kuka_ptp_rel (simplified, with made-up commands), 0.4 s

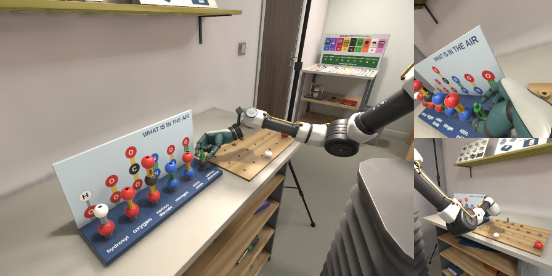R joints 19 28 81 80 -50 17, 584 -265 91, 22 88 -43, 97 -24 0, 21, tips 15 22 125, 15 72 126, 7 43 74, -10 41 65, -21 39 59. Torso joints 402. Base. Camera 338 391 520, 29 -84 -46, -95 -32 -2

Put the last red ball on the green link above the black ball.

PTP_REL {A1 -0.61, A2 1.29, A3 5.52, A4 -4.95, A5 -1.57, A6 6.47}
GRIP(20.9)
